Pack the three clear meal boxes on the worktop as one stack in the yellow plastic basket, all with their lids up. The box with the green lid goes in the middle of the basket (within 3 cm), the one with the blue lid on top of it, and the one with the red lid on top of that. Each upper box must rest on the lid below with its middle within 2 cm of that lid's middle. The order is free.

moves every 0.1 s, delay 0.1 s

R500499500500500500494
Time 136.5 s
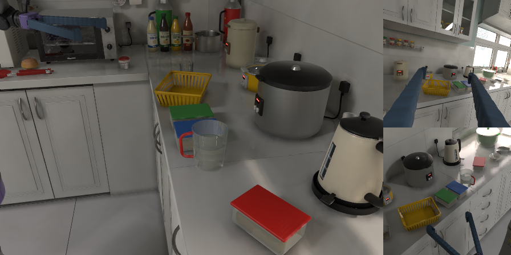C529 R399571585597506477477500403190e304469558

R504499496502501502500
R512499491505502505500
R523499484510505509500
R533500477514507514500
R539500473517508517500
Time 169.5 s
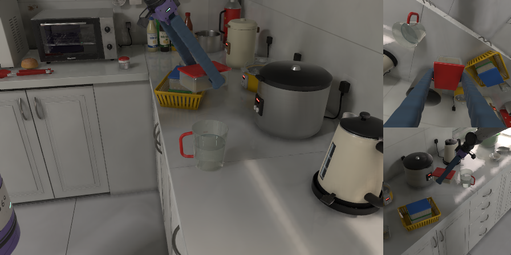C529 R510600522545584532441501581105e376454455

R483496553501480500500
R483497553501480500500
R483497552502480500500
R483498553502480500500
R483500554502480500500
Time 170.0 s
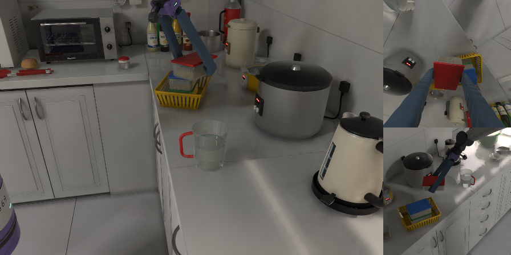C529 R501599551530584546416501554105e382458462

R483502554502481500500
R484505552502481500500
R484507552502484500500
R485509550502488500500
R486509542502491500500
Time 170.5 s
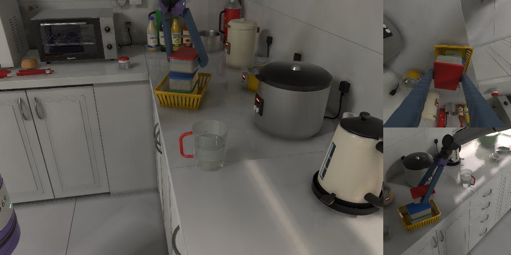C529 R492603579513584553403499525105e393467475

R490507531502493499500
R495503516
R498500505501499500500
hold
hold
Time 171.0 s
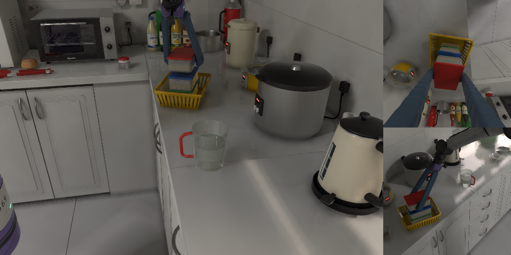C529 R489606588510583555402500519105e395470479

hold
hold
R499504499
R499510498
R499511498
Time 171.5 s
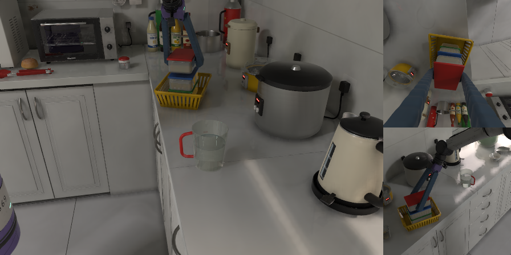C529 R489609587510583555402500519105e396471479

R499507498
R499503499499500500500
hold
hold
hold
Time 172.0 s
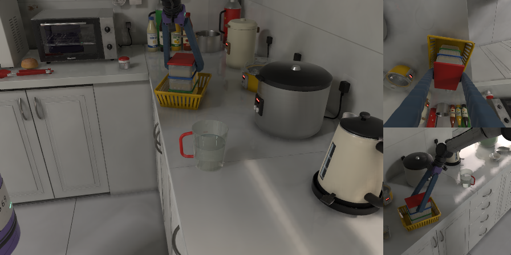C529 R489612587510583555402499519105e397472480

R499498500500500499524
hold
hold
hold
hold
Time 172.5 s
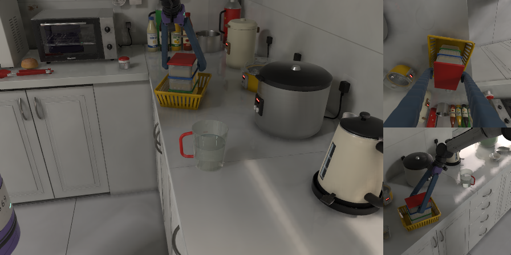C529 R489612587510583555402500519130e397471480

hold
R498494497
R497486491
R496475484
R495466478
R494461476
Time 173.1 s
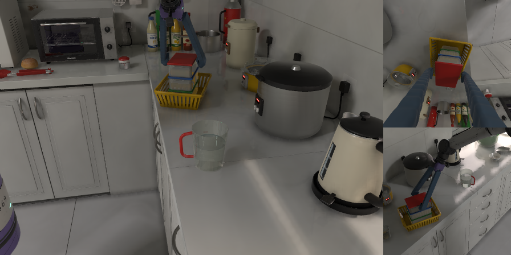C529 R488603581511583555402500519130e392467475

R493459474
R494460474
R495462475
R495467480
R496476485
